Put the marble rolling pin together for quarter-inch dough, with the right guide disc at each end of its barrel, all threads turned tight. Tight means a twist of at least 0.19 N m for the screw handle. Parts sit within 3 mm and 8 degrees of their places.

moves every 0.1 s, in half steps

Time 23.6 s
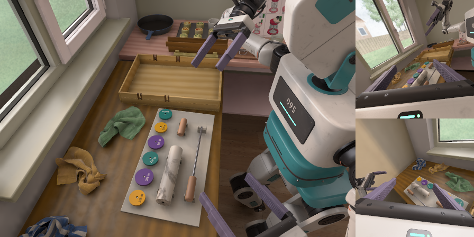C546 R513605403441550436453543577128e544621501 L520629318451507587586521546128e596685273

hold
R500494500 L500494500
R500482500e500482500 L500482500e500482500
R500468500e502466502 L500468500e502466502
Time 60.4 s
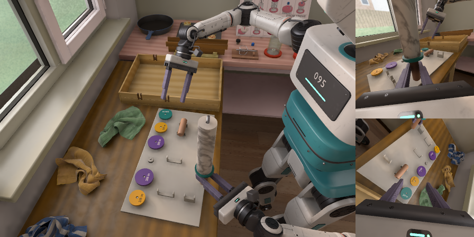C546 R484666433475580446413456476080e566611508 L510679356440518578579500561027e625675295

R480544543482540464500
R477548534482540464500
R477550526484536468500
R477550516485532471500
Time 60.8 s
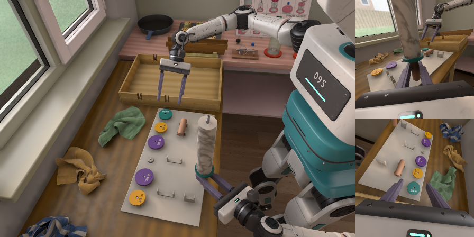C546 R479677441480578441402481508080e563615506 L510679356440518578579500561027e625675295

R480546508488528475500
R485540505491522482500
R489530504494516489500
R491518502497510493500
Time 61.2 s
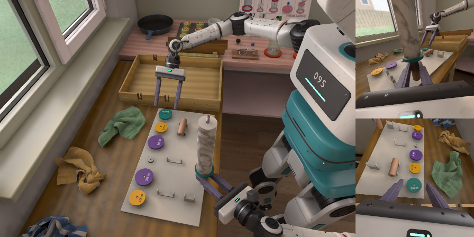C546 R475686442482577438404498526080e559619502 L510679356440518578579500561027e625675295

R498508502499504496500
hold
hold
R500498500
hold
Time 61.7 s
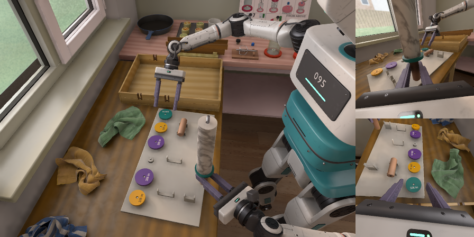C546 R475687443482577438404500528080e559620502 L510679356440518578579500561027e625675295

hold
hold
R500502498
R501506496
R501512496
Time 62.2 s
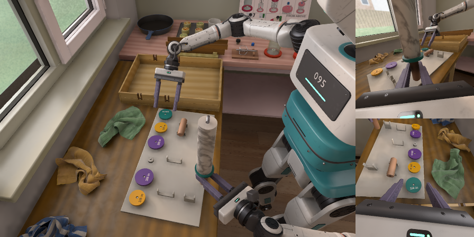C546 R475688442482577438404500528080e558620501 L510679356440518578579500561027e625675295

R499516494
R500520492
R500524490
R498522489500502502500
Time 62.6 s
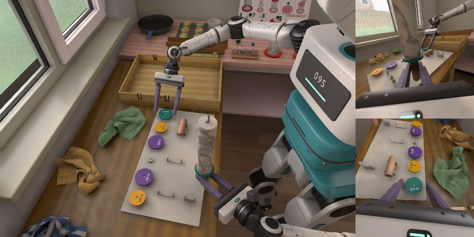C546 R474693440482576438404500528080e557622500 L510679356440518578579500561027e625675295

R498518491e494500497
R501512494
R500506498
hold
